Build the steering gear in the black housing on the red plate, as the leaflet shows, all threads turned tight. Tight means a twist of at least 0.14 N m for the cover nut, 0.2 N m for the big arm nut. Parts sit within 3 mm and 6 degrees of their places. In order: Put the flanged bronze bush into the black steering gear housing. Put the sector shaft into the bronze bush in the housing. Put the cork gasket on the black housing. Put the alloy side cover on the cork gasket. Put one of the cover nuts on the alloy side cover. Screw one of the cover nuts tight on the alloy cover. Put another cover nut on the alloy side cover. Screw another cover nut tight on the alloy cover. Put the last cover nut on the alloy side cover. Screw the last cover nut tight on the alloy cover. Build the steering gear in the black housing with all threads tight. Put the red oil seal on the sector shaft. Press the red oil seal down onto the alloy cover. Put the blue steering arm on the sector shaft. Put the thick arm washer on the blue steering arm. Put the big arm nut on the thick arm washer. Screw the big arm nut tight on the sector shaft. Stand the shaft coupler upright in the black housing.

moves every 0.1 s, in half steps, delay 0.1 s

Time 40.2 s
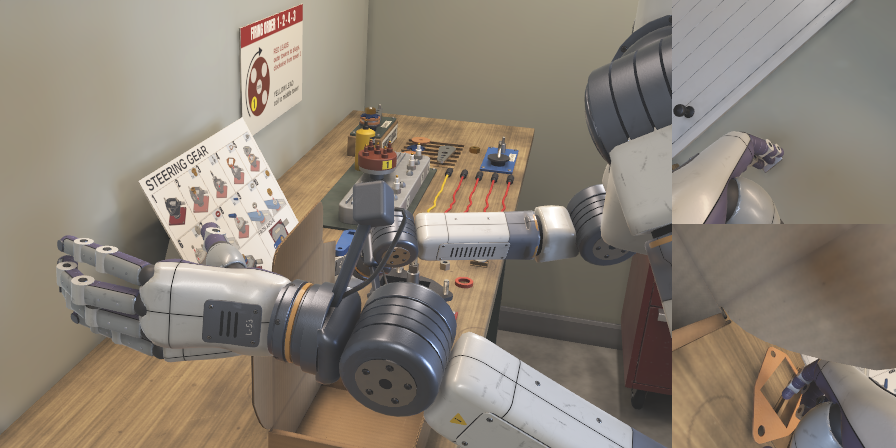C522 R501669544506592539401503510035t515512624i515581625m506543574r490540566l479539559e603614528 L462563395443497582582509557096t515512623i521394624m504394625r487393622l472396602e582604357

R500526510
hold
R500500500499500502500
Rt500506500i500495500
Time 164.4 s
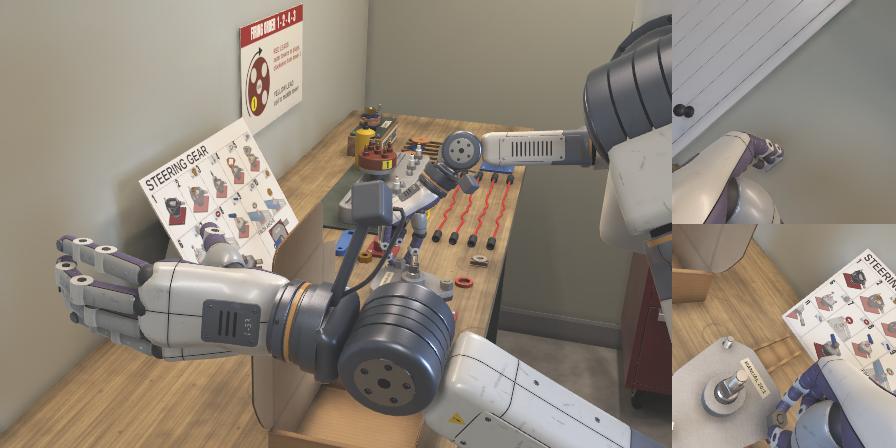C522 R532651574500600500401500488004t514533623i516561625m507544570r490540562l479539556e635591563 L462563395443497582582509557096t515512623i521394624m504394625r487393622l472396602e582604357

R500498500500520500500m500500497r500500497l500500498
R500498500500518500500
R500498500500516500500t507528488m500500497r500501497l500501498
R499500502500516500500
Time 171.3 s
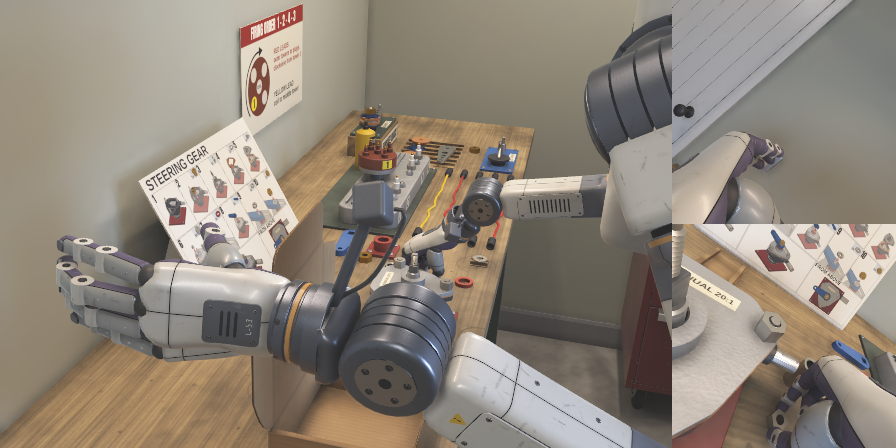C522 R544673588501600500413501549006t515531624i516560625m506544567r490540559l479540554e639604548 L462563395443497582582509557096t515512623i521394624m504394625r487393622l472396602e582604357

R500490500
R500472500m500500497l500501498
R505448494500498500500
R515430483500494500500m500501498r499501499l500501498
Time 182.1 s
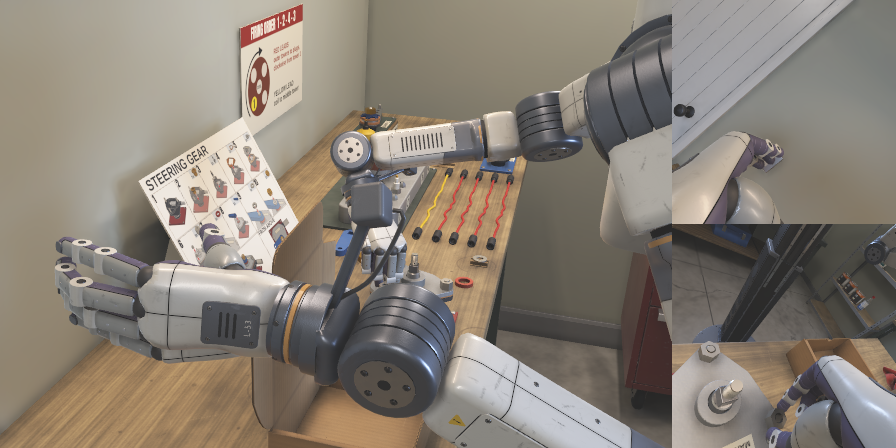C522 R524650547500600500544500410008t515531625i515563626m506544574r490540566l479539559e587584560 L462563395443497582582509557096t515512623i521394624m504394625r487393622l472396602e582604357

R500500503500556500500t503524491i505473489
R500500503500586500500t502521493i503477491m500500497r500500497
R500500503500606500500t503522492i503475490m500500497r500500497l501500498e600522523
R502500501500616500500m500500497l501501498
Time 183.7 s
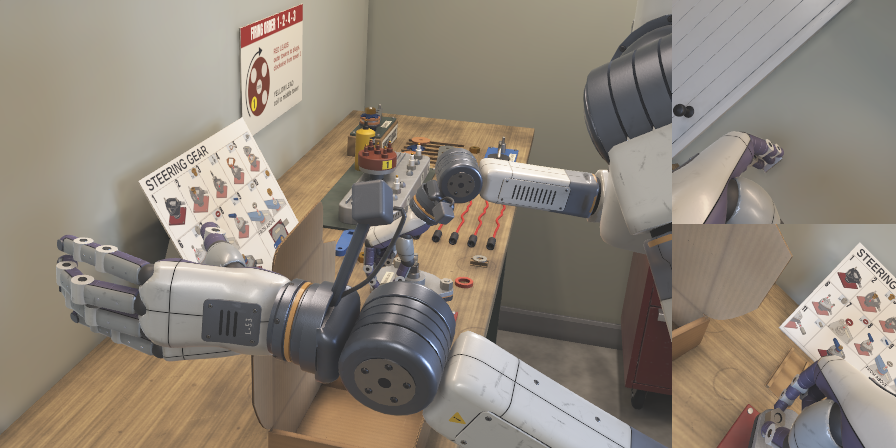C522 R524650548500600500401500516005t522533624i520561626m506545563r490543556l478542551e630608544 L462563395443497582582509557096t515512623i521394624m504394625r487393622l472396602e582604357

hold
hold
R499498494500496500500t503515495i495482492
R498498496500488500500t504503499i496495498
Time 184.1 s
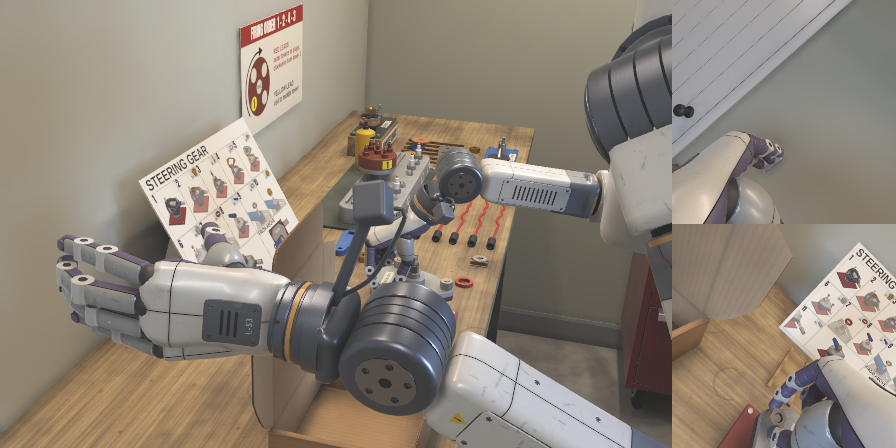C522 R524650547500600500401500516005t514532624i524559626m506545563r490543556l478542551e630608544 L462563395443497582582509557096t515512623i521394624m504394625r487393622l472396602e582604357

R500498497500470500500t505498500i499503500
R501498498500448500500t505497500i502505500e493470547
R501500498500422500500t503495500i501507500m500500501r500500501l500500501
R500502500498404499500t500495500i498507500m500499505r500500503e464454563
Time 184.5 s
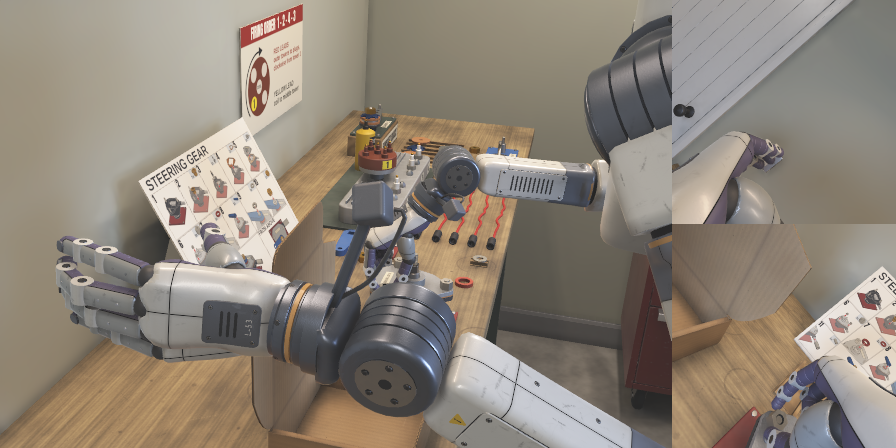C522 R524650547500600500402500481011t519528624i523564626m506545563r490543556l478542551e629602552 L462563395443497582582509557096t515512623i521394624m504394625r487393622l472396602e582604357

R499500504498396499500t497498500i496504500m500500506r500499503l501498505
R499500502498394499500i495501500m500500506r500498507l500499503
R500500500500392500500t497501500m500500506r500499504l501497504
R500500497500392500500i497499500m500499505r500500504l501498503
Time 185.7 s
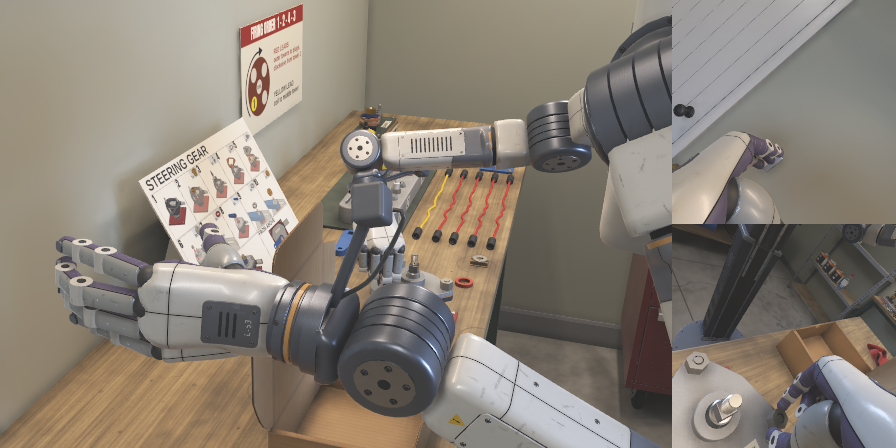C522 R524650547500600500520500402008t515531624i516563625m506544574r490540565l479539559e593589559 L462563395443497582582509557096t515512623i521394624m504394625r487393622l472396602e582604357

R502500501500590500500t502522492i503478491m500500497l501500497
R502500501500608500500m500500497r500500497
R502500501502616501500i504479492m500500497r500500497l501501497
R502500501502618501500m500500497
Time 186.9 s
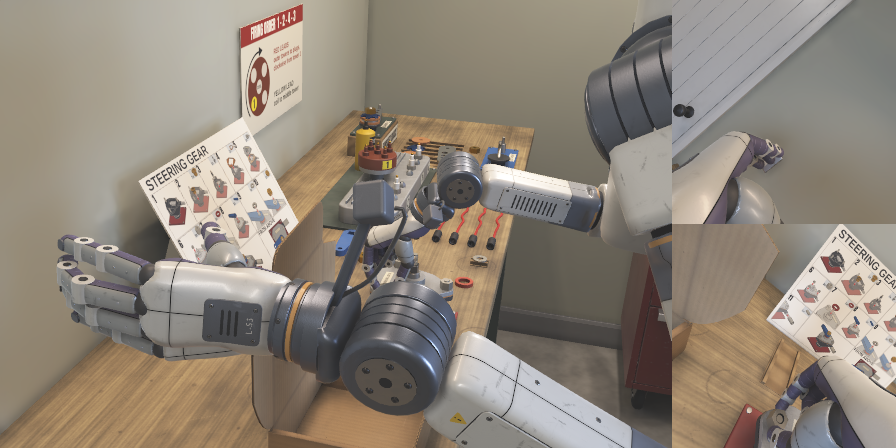C522 R524650547499600499414500551006t515532624i517561625m506545563r490541557l478541551e627615529 L462563395443497582582509557096t515512623i521394624m504394625r487393622l472396602e582604357

R498500499501606498500t501508498i500492498e437522427
R498498499501588498500t499499500i501500500m500499500r501499500e444504479
R500498500503534500500t499497500i501502500
R500500500503476500500t500497500i501503500
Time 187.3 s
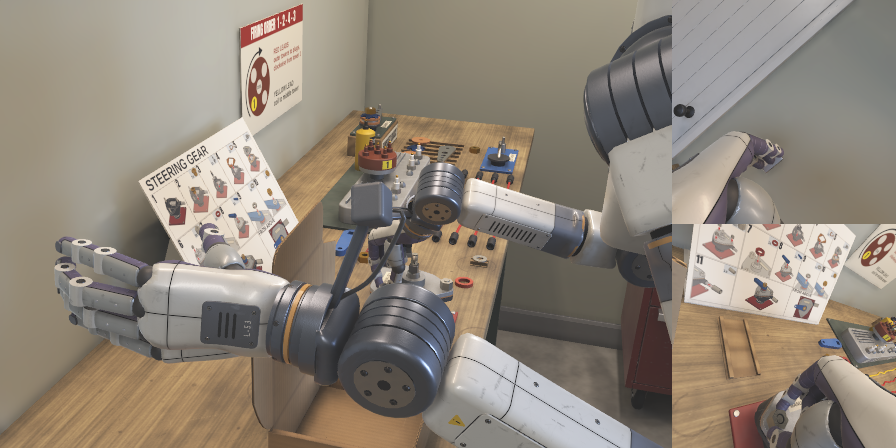C522 R524650547499600500454500589009t514530624i517563625m506544563r490541557l478541551e618618521 L461563395443497582582509557096t515512623i521394624m504394625r487393622l472396602e582604357

R502500501501428498500
R502500501500404500500i501501500
R500500500500392500500t500498500i499501500m500499505r500499502l501498502
R500500500498390499500i498501500m500500506r499501505l500498505
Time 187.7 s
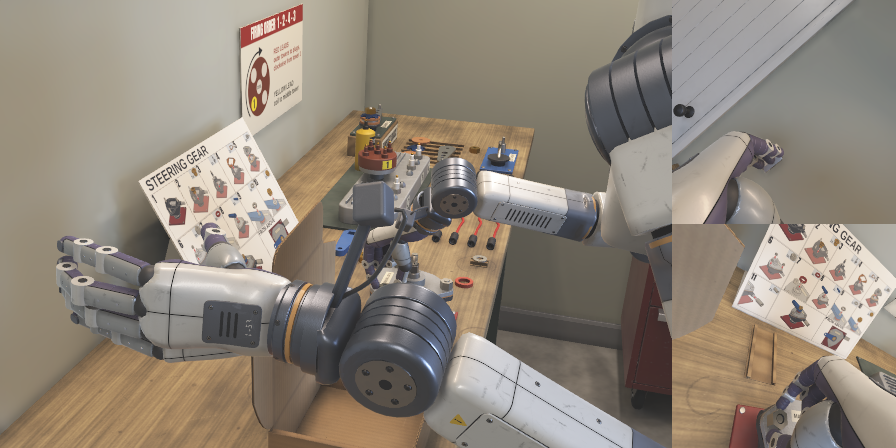C522 R524650547500600501412500547011t515528624i517565625m506544564r491540557l479540552e628611538 L462563395443497582582509557096t515512623i521394624m504394625r487393622l472396602e582604357

R499500502497390500500i498502500m500501507r499500505l500499505
R499500502497388500500m500500502r500500504
R500498503499392502500m500500502r500499503
R500498503499394502500m500500502r500500502l500500502e457452556
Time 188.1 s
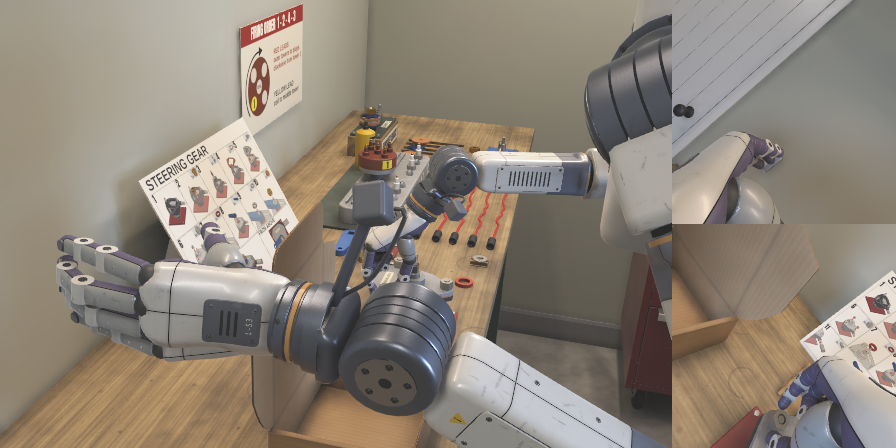C522 R524650547501600501404501472013t514527624i516567625m506544570r490540563l478539556e627596559 L462563395443497582582509557096t515512623i521394624m504394625r487393622l472396602e582604357

R499498502497394500500r500500502
R498500499497390500500m500500502r500500502
R498498499497388500500m500500502r500500502l501500502
R498500499498388499500m500500502
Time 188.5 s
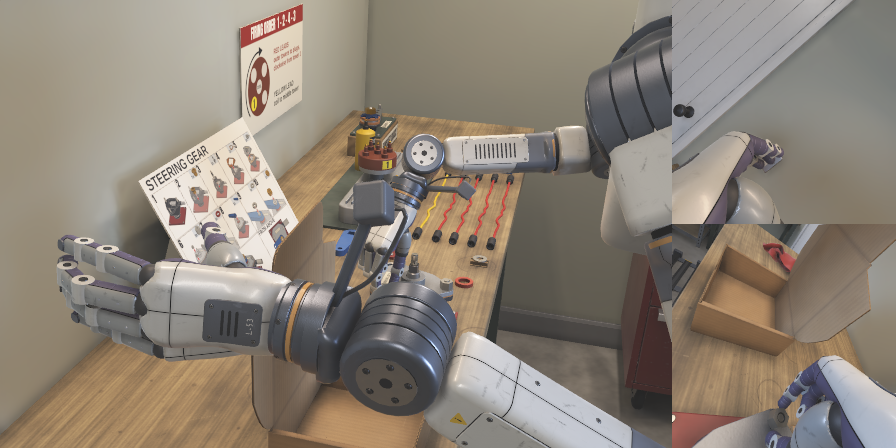C522 R524650547500600500449500414014t514527624i516567625m507544572r490540565l478539558e613591563 L462563395443497582582509557096t515512623i521394624m504394625r487393622l472396602e582604357

R498498499500388500500m500500502
R498498499500390500500t501501500i500499500
R500498500501402498500t501503500i500496500e405468488
R500500500501416498500
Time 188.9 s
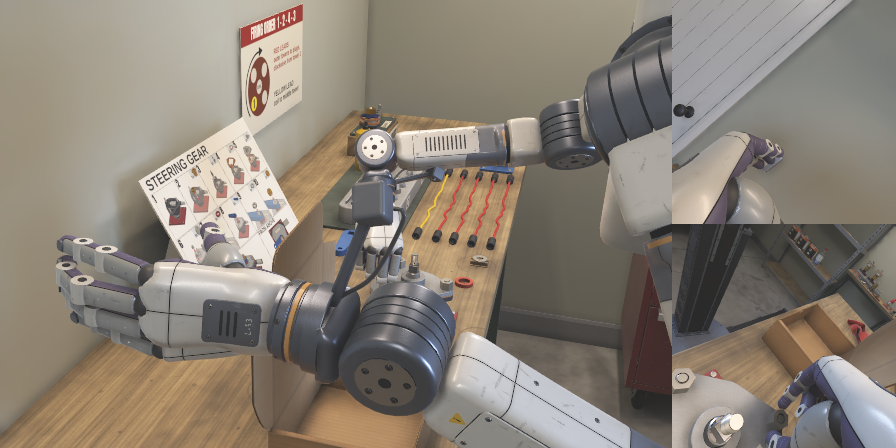C522 R524650547499600500522500402012t515528624i516566625m507543574r490540566l479539560e593587561 L462563395443497582582509557096t515512623i521394624m504394625r487393622l472396602e582604357

R500500500501446498500t500503500i500496500
R500500500t500503501i500501500
R502500501501514498500t500499500i500499499
R502500501500546500500t501509498i501490497m500500498r500500498l500500499
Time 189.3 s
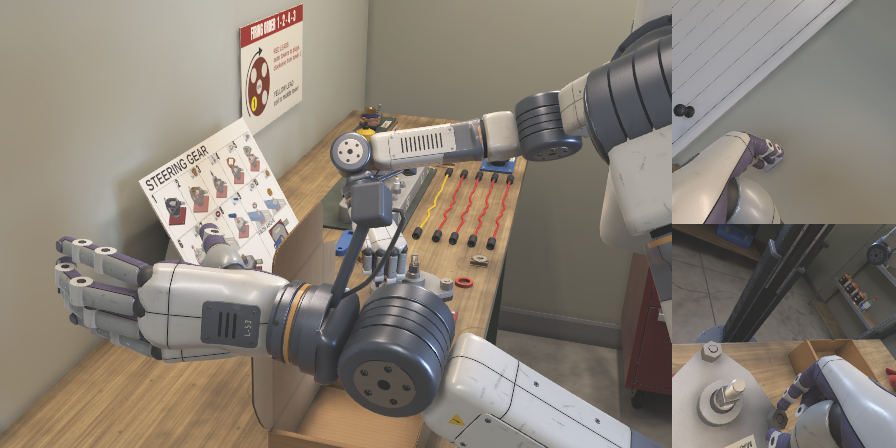C522 R524650547500600501541501409010t515530625i516565625m507544574r490540566l479539560e588585560 L462563395443497582582509557096t515512623i521394624m504394625r487393622l472396602e582604357

R502502501500576500500t502517494i503481494m500500497r500500497l500500497
R500500500500596500500t502522492i503477492m500500497
R500500500500606500500m500500497r500500497l501500497e600520518
R499500502499610502500t503522492i504478492m500500497r500500497l501501498
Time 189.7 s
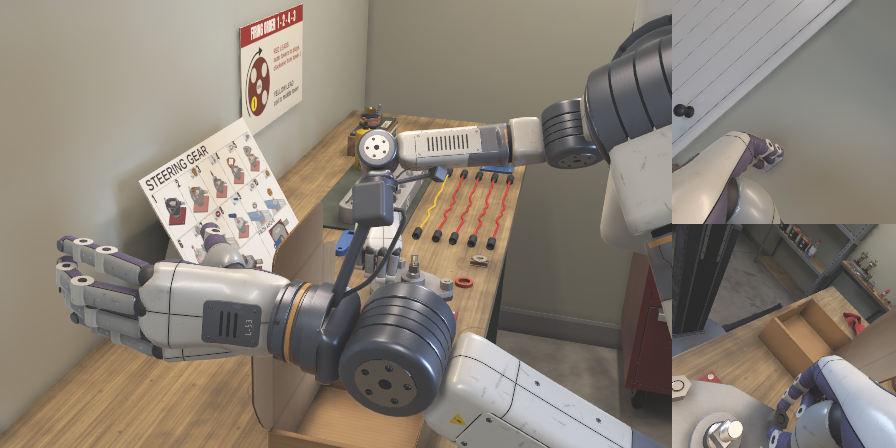C522 R524650547501600501481501402006t515531624i515562625m507544571r490540563l479539557e603589563 L462563395443497582582509557096t515512623i521394624m504394625r487393622l472396602e582604357

R499500502499612502500m500500497l501501498
R499500502499610502500m500500497r500500497l500500498
R500500500499608502500t502521493i501479492m500500497l500500498e583522484
R498498499502606501500t502513496i499486495m500500497r500501497l500500498e568552448
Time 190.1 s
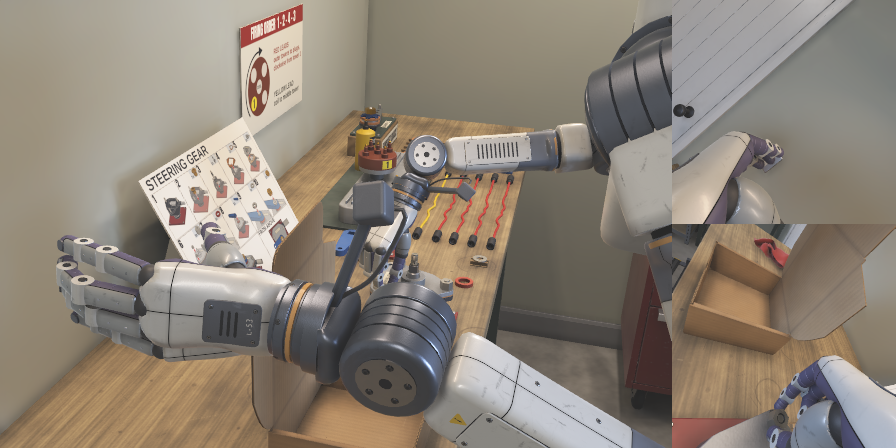C522 R524650547500600500418500443006t515532624i518561625m507544567r490540560l479540554e623592563 L462563395443497582582509557096t515512623i521394624m504394625r487393622l472396602e582604357

R500498500500606500500t502510498i499490497m500500497r500501497l500501498e552568424
R499500502500608500500t501512496i502488496m500500497l500501498
R499500502500610500500t501515495i502485495m500501498r499501498
R499500502503612500500t501517494i503482493m500501498l500501499
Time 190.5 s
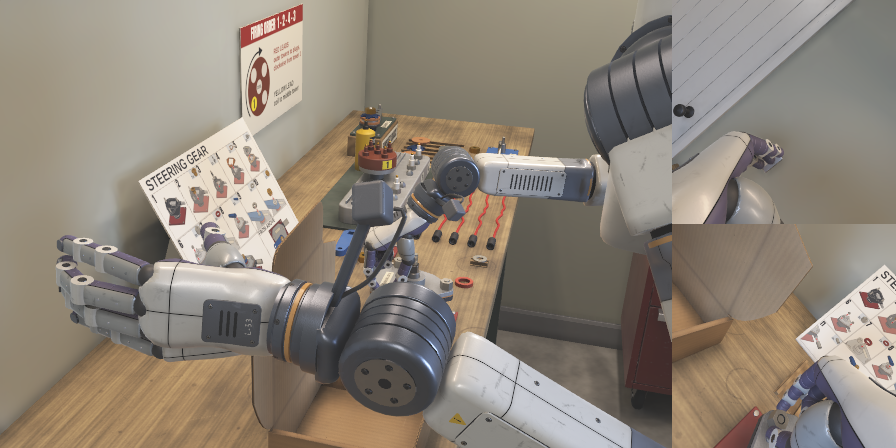C522 R524650547500600499401500515007t516531624i515562625m507544564r490541557l479541552e630606547 L462563395443497582582509557096t515512623i521394624m504394625r487393622l472396602e582604357

R499500502503612500500t501520493i503480492r499502499
R499498502501610498500t502522492i504478491
R502498501501602498500
R500498500501586498500t501522492e438518445
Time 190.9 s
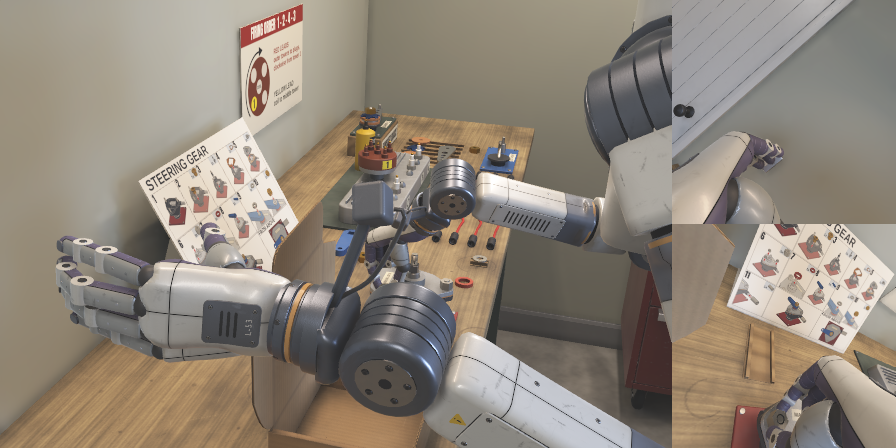C522 R524650547499600499439500579006t516532624i516561625m507545562r490543556l478542551e622617523 L462563395443497582582509557096t515512623i521394624m504394625r487393622l472396602e582604357

R500498500501558498500e457502491
R500498500501526498500
hold
hold
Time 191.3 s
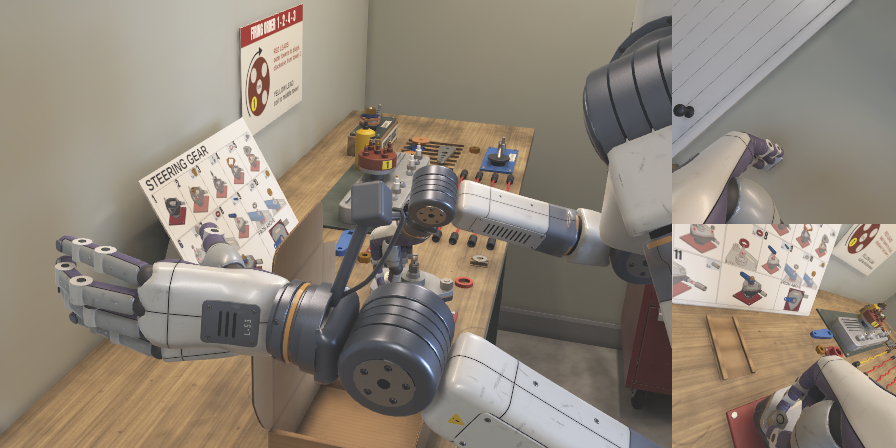C522 R524650547500600500461500592006t516532624i516561625m507545562r490543556l478542551e616618522 L462563395443497582582509557096t515512623i521394624m504394625r487393622l472396602e582604357

R500498500500500500500
Rt501515495i503485495
R500498500500498500500t500504499i501495499
R500498500500488500500t500499500i500501500
R500500500500466500500t500497500i499503500
R500500500500442500500t500497500i499504500
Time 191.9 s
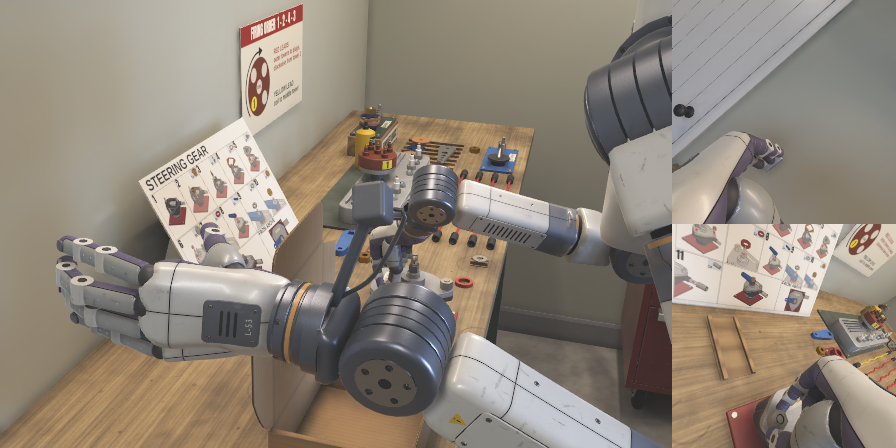C522 R524650547500600500456500590009t516530624i516562625m507545562r490543556l478542551e618617524 L462563395443497582582509557096t515512623i521394624m504394625r487393622l472396602e582604357

R502500501500414500500e560466588
R502500501500394500500t500498500i500502500m500499503r500499502l500499502
R502500501500384500500i500501500m500499506r500499504l501497503
R500500500497384500500i500501500m499500507r501497505l501498505
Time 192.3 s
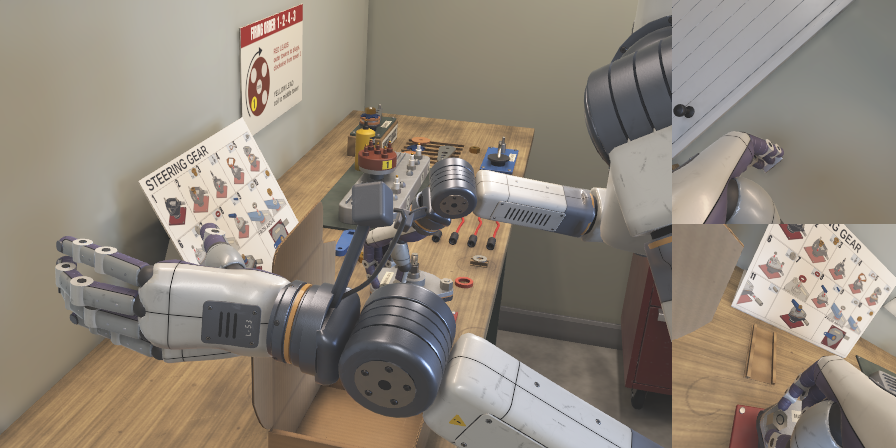C522 R524650547501600501412500547013t516528624i515566625m507544564r490542557l478541552e629608544 L462563395443497582582509557096t515512623i521394624m504394625r487393622l472396602e582604357

R500500500497390500500i500501500m499500507r500499506l500499503
R502500501497396500500r500500504l500500502
R500500500499398502500m500499504r500501503l500500502e466432571
R500500500497398500500m500500502r500500502e445428566
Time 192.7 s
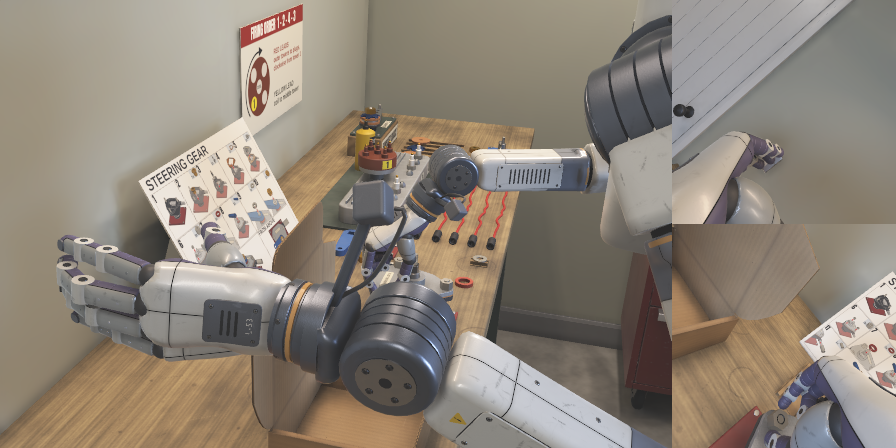C522 R524650547501600501404501472014t516527624i515567625m506544572r490541563l478539556e626593563 L462563395443497582582509557096t515512623i521394624m504394625r487393622l472396602e582604357

R500500503497396500500m500500502r500500502e429442547
R501500506497392500500l501500502
R497500500497388500500r500500501
R497498498498386499500
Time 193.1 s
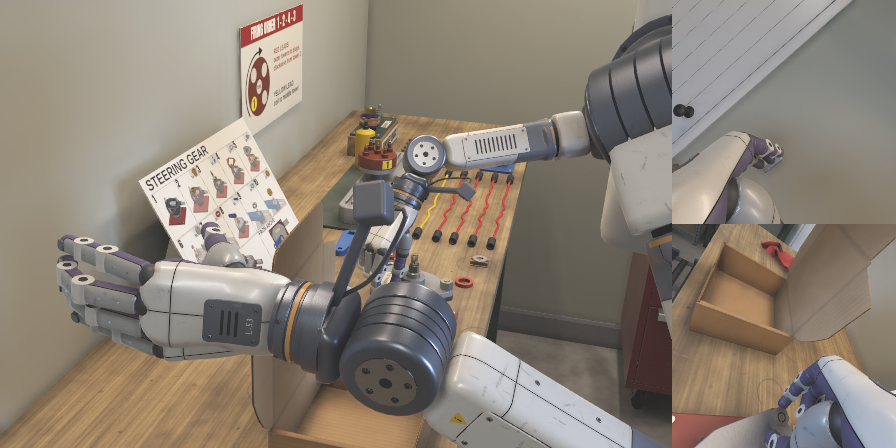C522 R524651547500600500447500415013t515527624i515567625m506543574r490541565l479539558e611585568 L462563395443497582582509557096t515512623i521394624m504394625r487393622l472396602e582604357

R498498496500382500500l500500501
R500500497501384498500e386474479
R500500500501390498500t500503500i500495500
R500498503501406498500
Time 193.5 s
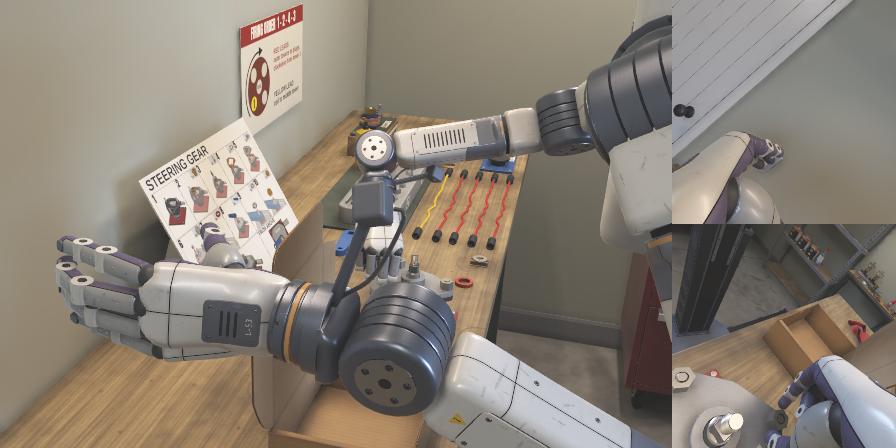C522 R524651547499600500526501403013t515527624i515567625m506543574r490541566l479539559e589581563 L462563395443497582582509557096t515512623i521394624m504394625r487393622l472396602e582604357

R502498501500432497500t499503500i500495500
R500500500500466497500t499503500i500495500
R500500500501502498500i500495500
R502500501503538500500t500503501i500500499e527502514
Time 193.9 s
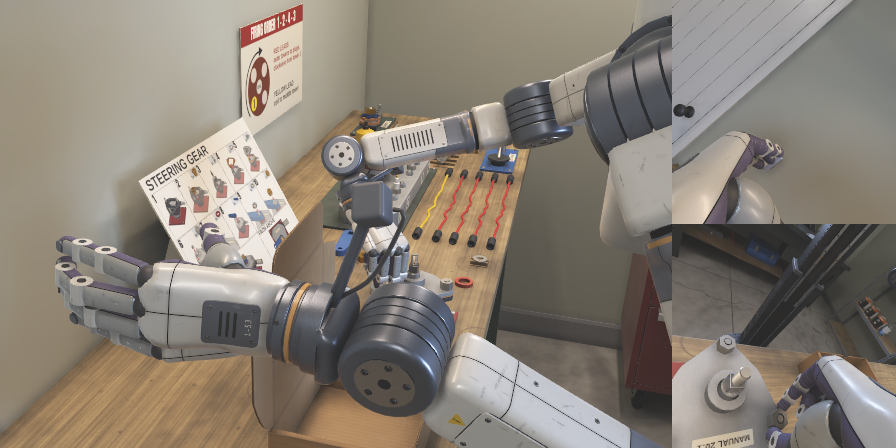C522 R524650547500600499561500421008t515530624i515562626m506543574r490541566l479539559e582580560 L462563395443497582582509557096t515512623i521394624m504394625r487393622l472396602e582604357

R502502501500572500500t501506498i502492497
R500502500500598500500t502515495i503483494m500500497r500500497l500500498
R502500501500612500500t503523491i504475490l501500497e601518531
R502500501500616500500m500500497r500500497
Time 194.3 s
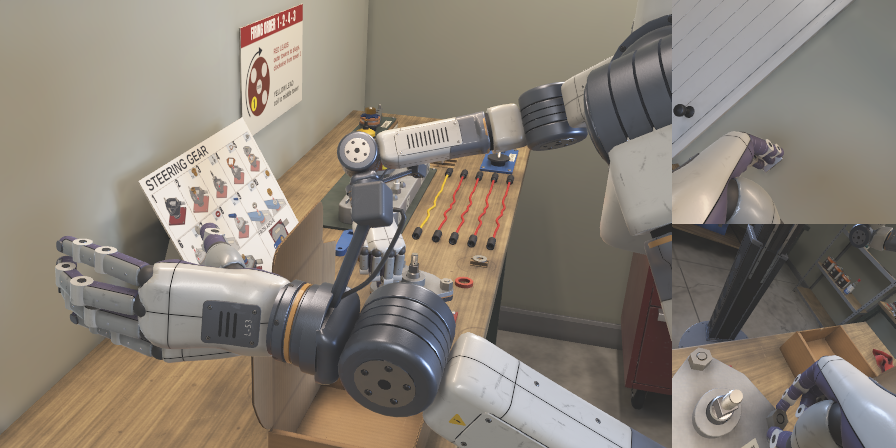C522 R524651547500600501512501401005t514532624i516561625m506543572r490541564l478539558e597583566 L462563395443497582582509557096t515512623i521394624m504394625r487393622l472396602e582604357

R502500501499616502500t504522492m500500497r500500497l501501497
R502500501499614502500t507522492m500500497r500500497
R502500501499612502500m500500497l500500498
R503500500500606500500t509522492m500500497r500500497l500500498e585526485
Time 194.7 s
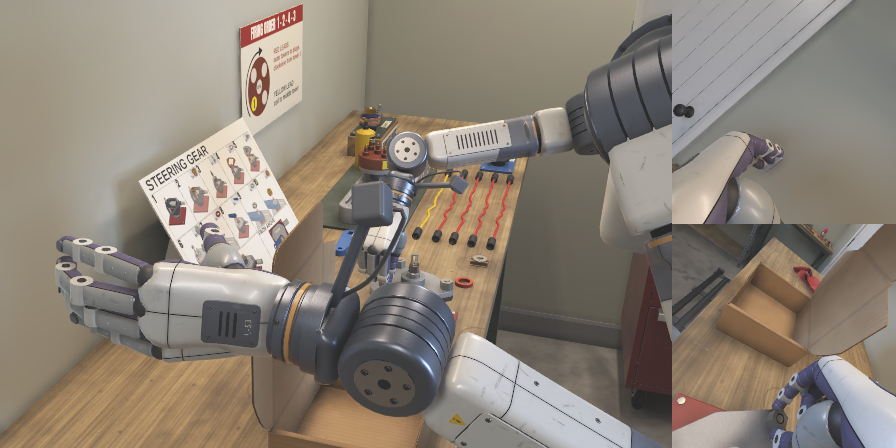C522 R524651547501600500437501422004t511533623i521559625m506543569r490541561l479540555e617584569 L462563395443497582582509557096t515512623i521394624m504394625r487393622l472396602e582604357

R502498497500604503500e577562452
R501498498502606501500t510522492m500500497r500501497l500501498e562586421
R502500497500608500500e540586411
R501500498500610500500
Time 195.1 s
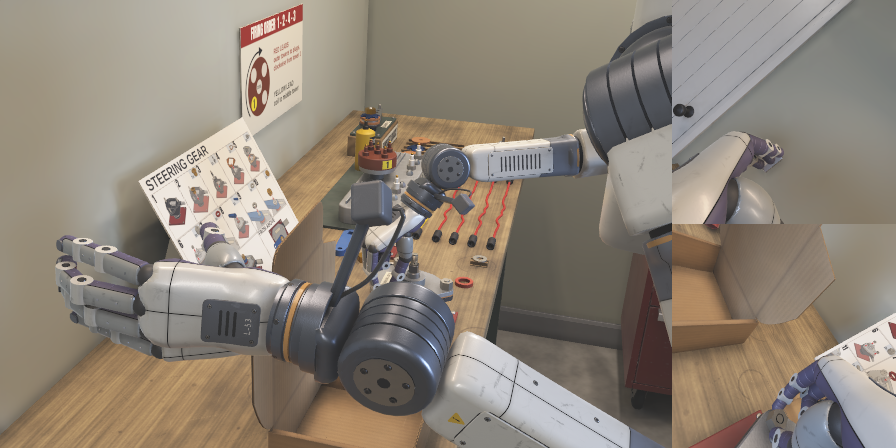C522 R524651547501600500401500484004t513532624i521560625m506544565r490541558l479540553e629598557 L462563395443497582582509557096t515512623i521394624m504394625r487393622l472396602e582604357

R502498497502616501500t510523491i499477490m500501498r499501499l500501499
R500498497502618501500
R500498497503618500500t508520493i500478491
R500498497501604498500t500509497i503491497m500500501
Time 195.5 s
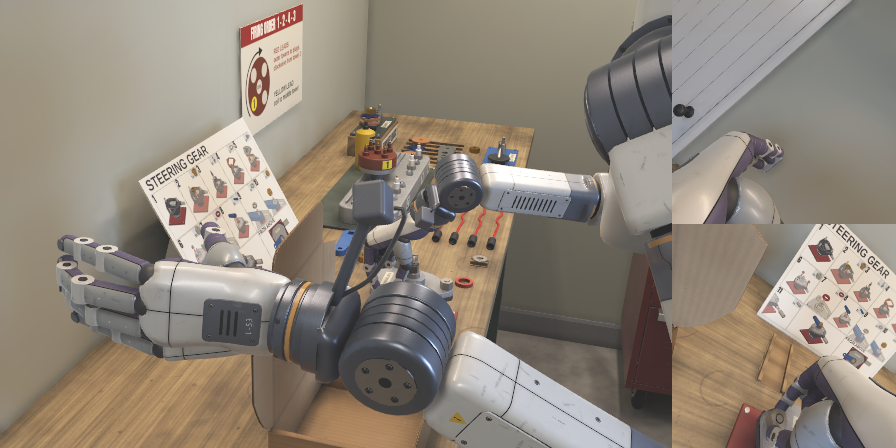C522 R524651548500600499420500560005t519532624i516560625m506544563r490542557l478542552e625613534 L462563395443497582582509557096t515512623i521394624m504394625r487393622l472396602e582604357

R498498496501586498500t494500500i504500500m500499501r501499500l500499501
R498498496503534500500t494497500i504502500
R498498499503476500500t497496500i503504500
R502500501500428500500
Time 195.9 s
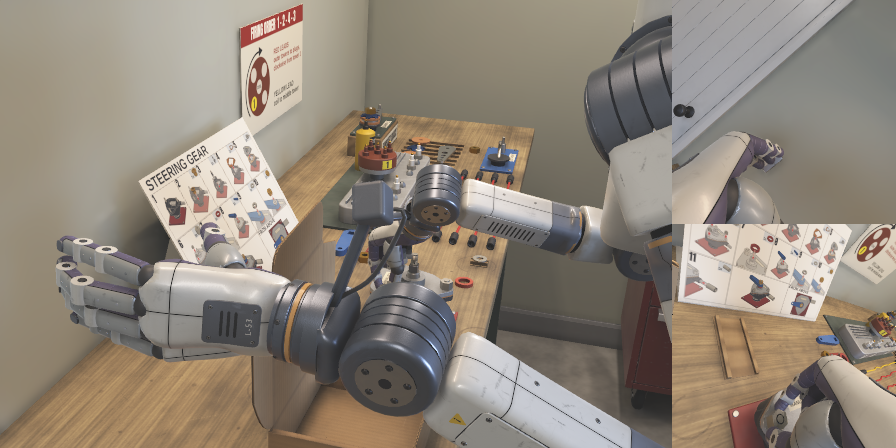C522 R523650547500600500451500587008t514530624i519562626m506544564r491541557l478541552e620617526 L461563395443497582582509557096t515512623i521394624m504394625r487393622l472396602e582604357

R503500502498404499500t500497500i501503500e560458601
R502500501500392500500i498502500m500500504r500500503l501499502
R500500500500388500500t501499500i497502500m500500506r500499504l501499504
R498500499499392502500m500500506r499501505l501499503
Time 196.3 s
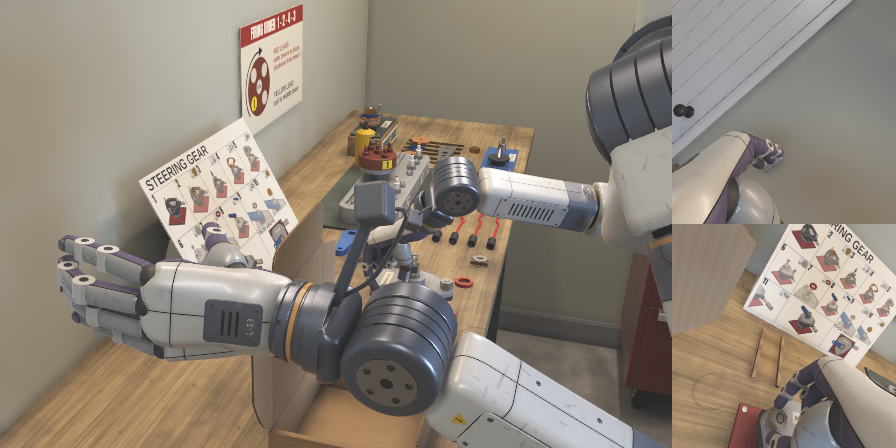C522 R524650547500600501407500538013t514527624i519566625m506543566r491541558l478540553e629606547 L462563395443497582582509557096t515512623i521394624m504394625r487393622l472396602e582604357

R500500500497394500500i497501500m500500506r499500505
R500500500497396500500r500500504l500500502
R500498503497398500500m500500503r500499503
R500498503499398502500r500500502
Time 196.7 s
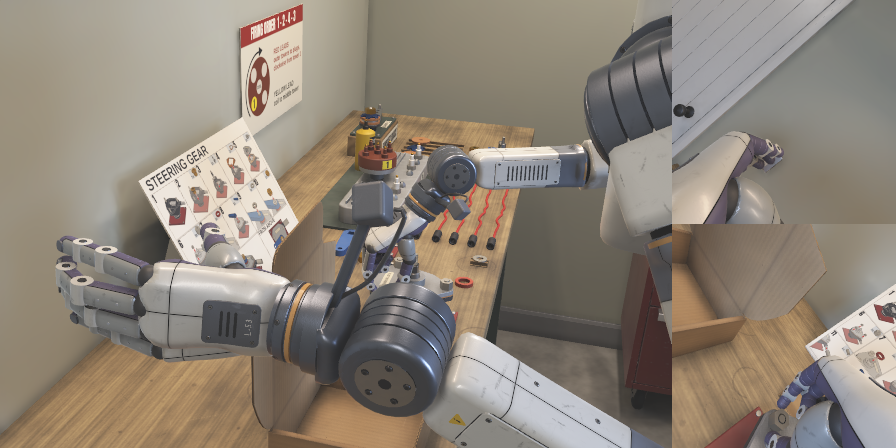C522 R524651547501600501406501465014t515526624i516567625m506543573r490540564l479539557e625592563 L462563395443497582582509557096t515512623i521394624m504394625r487393622l472396602e582604357

R499498502499394502500i499500500l500500502
R497500498497390500500r500500501
R497498498498388499500
R498500499498388499500
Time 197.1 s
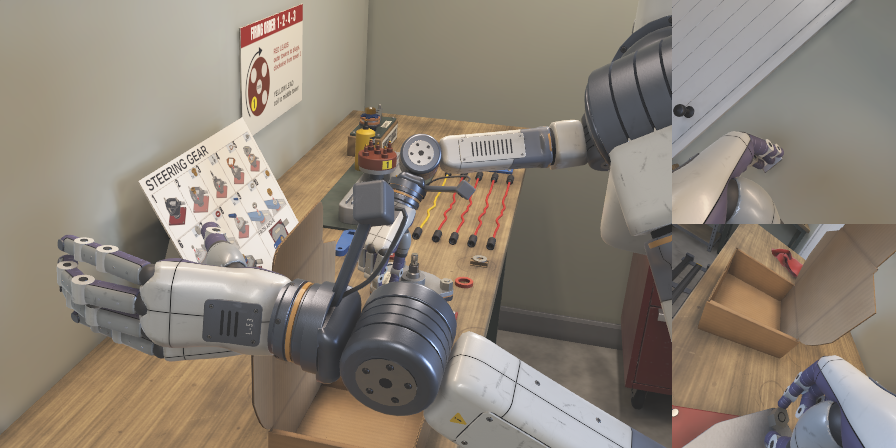C522 R524651547500600500454500411014t515526624i515567625m506543574r490540566l478539559e609589565 L462563395443497582582509557096t515512623i521394624m504394625r487393622l472396602e582604357

R498500499500388500500l501500501
R498500499500398500500t500504500i500495500
R500498500501414498500
R500498500501440498500t500504500i500494500
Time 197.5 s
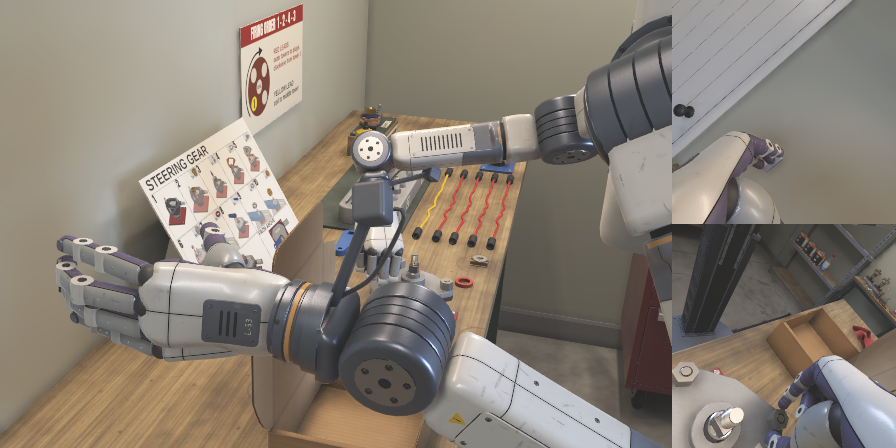C522 R524651547499600500527500404011t515528624i515565626m506543574r490540566l479539560e590585561 L462563395443497582582509557096t515512623i521394624m504394625r487393622l472396602e582604357

R500500500501470498500t500504500i501494500
R502500501501506498500i500499499
R502500501501542498500t500503499i501494498
R502502501500576500500t501512496i502485495m500500498r500500498l500500498e565514520
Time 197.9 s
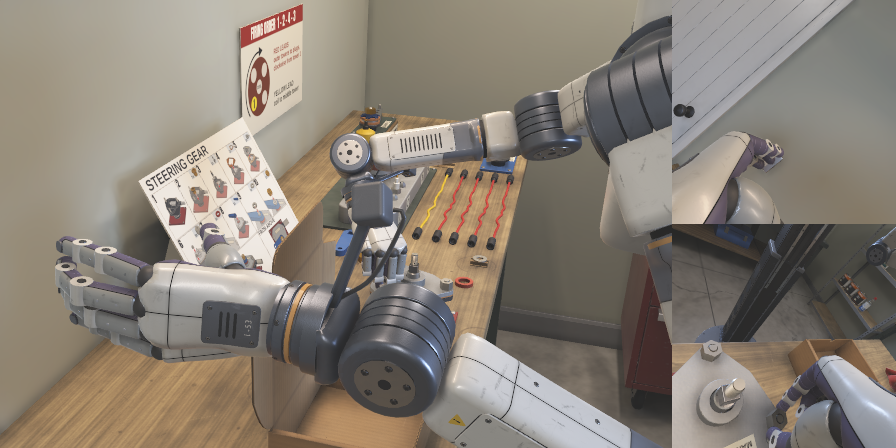C522 R524650547500600500539500408007t514531624i515562626m506543574r490540566l479539560e589585561 L462563395443497582582509557096t515512623i521394624m504394625r487393622l472396602e582604357

R502502501500600500500t503520492i504477491m500500497r500500497
R502500501500612500500t503522492i504477491m500500497l501500497
R502500501499618502500i504477490m500500497r500500497
R502500501500618503500t504522492m500500497r500500497l501500497
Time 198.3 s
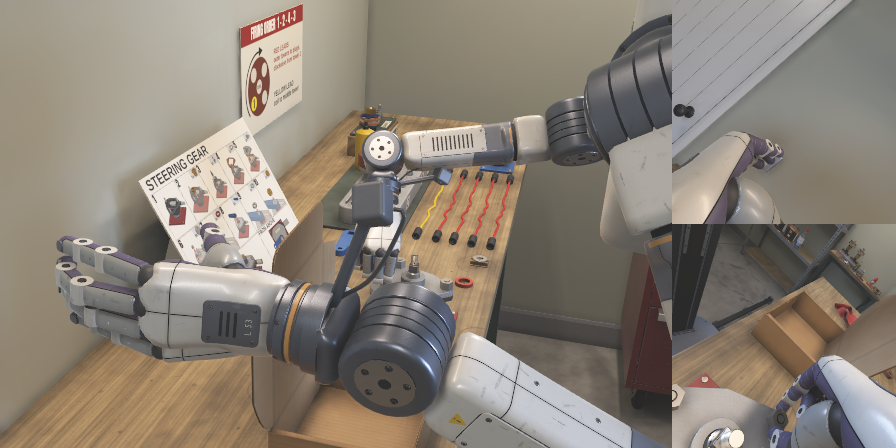C522 R524651547501600500471501404005t514532624i516560625m506544571r490540563l479539557e609589564 L462563395443497582582509557096t515512623i521394624m504394625r487393622l472396602e582604357

R502500501500616500500m500500497r500500497
R501498498499612502500m500500497r500500497l500500498e585538468
R501498498500614503500m500500497r500500497l500500498e573574427
R503498500500610503500e554582408
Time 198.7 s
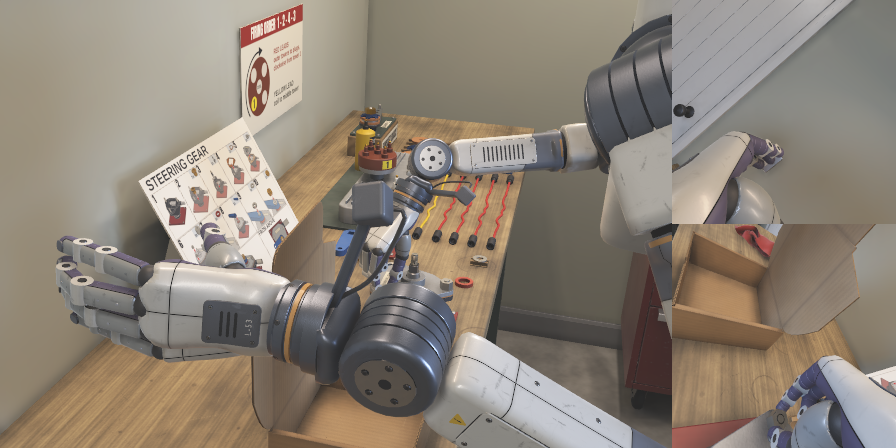C522 R524651547501600500411500454005t514532624i516560625m506544567r490540560l479539554e626597559 L462563395443497582582509557096t515512623i521394624m504394625r487393622l472396602e582604357

R502498501502598501500m500500497r500501498l500501498
R502498501502574501500
R500498500502540501500
R500498500500514500500t505522492i504477491m500501498r499501499l500501499
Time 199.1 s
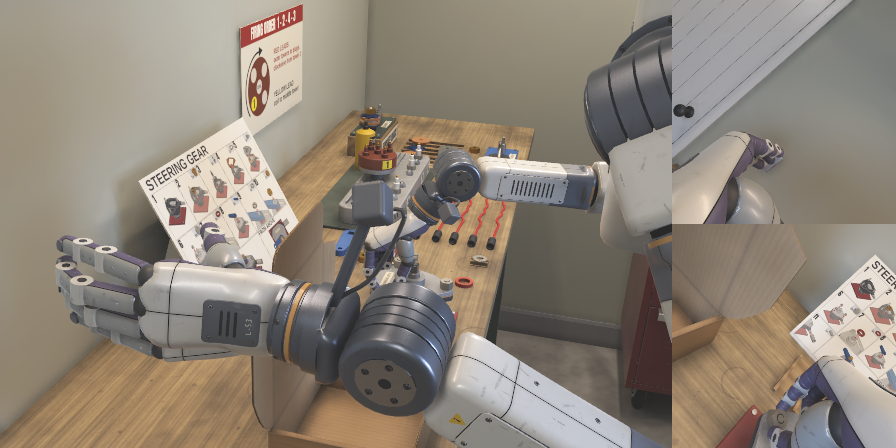C522 R524651547500600500401500513005t514532624i516561625m507544564r491541558l479540552e630607545 L462563395443497582582509557096t515512623i521394624m504394625r487393622l472396602e582604357

hold
R501498498
Rt503519494i499478491r500501499l500501499
R501498496500496500500t501508498i497491497l500500499
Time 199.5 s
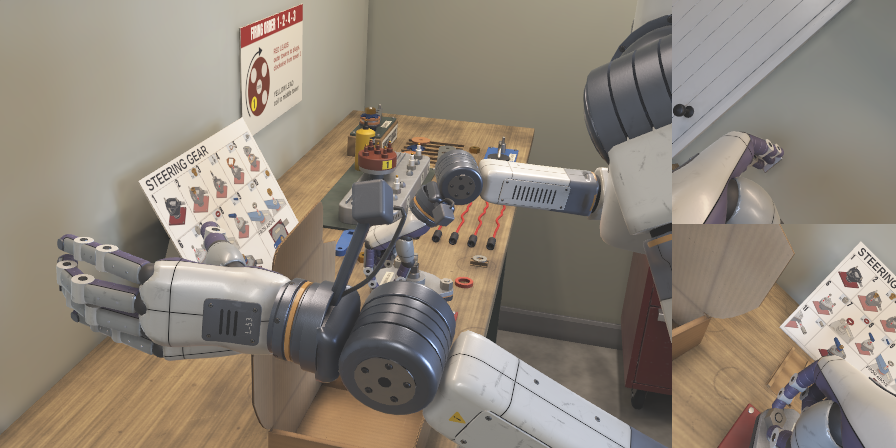C522 R524651548500600500401500516005t515533624i522560626m507545563r490541557l478541552e630607545 L462563395443497582582509557096t515512623i521394624m504394625r487393622l472396602e582604357

R501498496500492500500t501499500i500501500r500500501l500499500
R501500498500476500500t501497500i502502500r500499501l500499501
R500500500500454500500t501496500i501504500
R500500503501428498500t501496500i501504500
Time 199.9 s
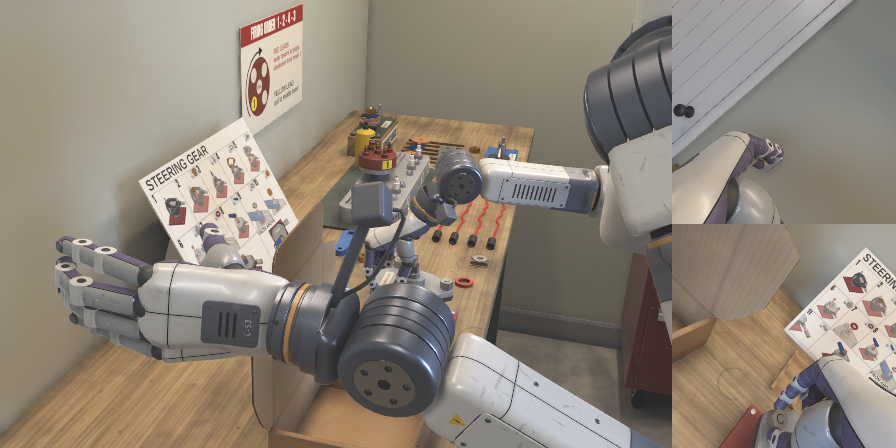C522 R524651547500600500400500504009t515530624i520563626m507545563r490541557l478541552e630604550 L462563395443497582582509557096t515512623i521394624m504394625r487393622l472396602e582604357

R500500503501408498500t500498500e469452564
R500500503500394500500t500499500i499502500m500499505r500500502l501500502
R499500502497392500500t500503500i495498499m500499512r500499509l501498508
R499498502497404500500t500504500i495496499
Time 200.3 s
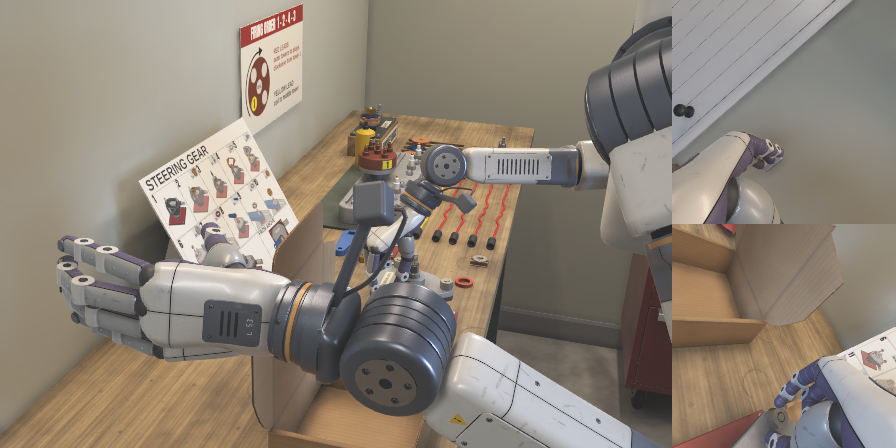C522 R524651547500600501418501442013t515527624i519566626m507544565r490541559l478541553e621595561 L462563395443497582582509557096t515512623i521394624m504394625r487393622l472396602e582605357

R498498499497420500500i497496500
R500498500500450500500t500504500i499501500
hold
R502500501500516500500t500503501
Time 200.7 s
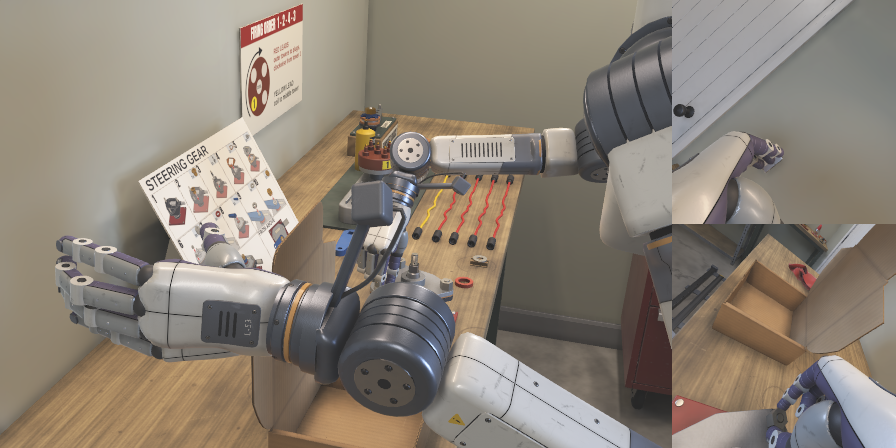C522 R524650547500600500454500411008t515531624i515565626m507544574r490540566l479539560e612593562 L461563395443497582582509557096t515512623i521394624m504394625r487393622l472396602e582605357

R503502500498544499500t500499500i500499500
R503502500500570500500t500506498i501491498m500500499r500500499l500500499
R500500500500588500500t501515495i502482495m500500497r500500497l501500497
R500500500500596500500t502523491i504476491e565522475
